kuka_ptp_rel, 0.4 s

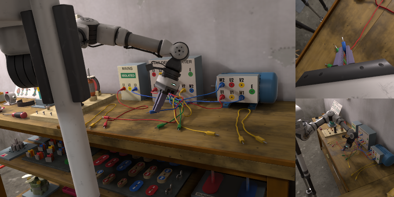R joints -10 104 106 105 64 96 -31, 558 -222 66, -25 43 -87, 86 51 0, 10. Torso joints 572. Base. Camera -287 -426 343, 93 26 -26, 24 -97 -11

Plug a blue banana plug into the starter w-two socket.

PTP_REL {A1 1.02, A2 0.52, A3 -0.25, A4 -0.58, A5 0.55, A6 1.54, A7 2.80}
GRIP(0.0)
